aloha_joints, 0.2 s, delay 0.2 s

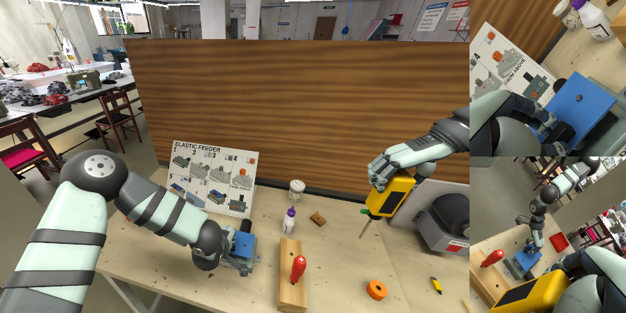R joints 158 33 13 78 -17 -84 -75, 473 -254 404, 0 0 -100, -4 100 0, 35, tips 12 11 104, 17 59 105, 3 59 105, -11 59 102. L joints 118 18 48 126 53 39 6, 471 89 92, 12 -1 -99, -99 9 -12, 9, tips 13 -28 104, 20 -50 105, 5 -50 106, -8 -34 52. Torso joints 783. Base. Camera 143 13 673, 81 14 -56, 17 -99 0
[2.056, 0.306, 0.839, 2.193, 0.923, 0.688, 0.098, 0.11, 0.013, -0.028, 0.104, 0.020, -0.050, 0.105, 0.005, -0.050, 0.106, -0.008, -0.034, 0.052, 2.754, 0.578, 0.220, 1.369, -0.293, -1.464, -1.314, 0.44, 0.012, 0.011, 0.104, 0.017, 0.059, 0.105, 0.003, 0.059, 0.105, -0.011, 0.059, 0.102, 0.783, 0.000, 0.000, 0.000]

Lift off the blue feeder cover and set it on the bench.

[2.102, 0.310, 0.857, 2.218, 0.947, 0.649, 0.123, 0.00, 0.014, -0.037, 0.101, 0.019, -0.045, 0.104, 0.005, -0.044, 0.103, -0.008, -0.034, 0.049, 2.759, 0.578, 0.218, 1.372, -0.293, -1.465, -1.314, 0.26, 0.015, 0.054, 0.087, 0.017, 0.034, 0.095, 0.004, 0.043, 0.099, -0.010, 0.054, 0.101, 0.783, 0.000, 0.000, 0.000]
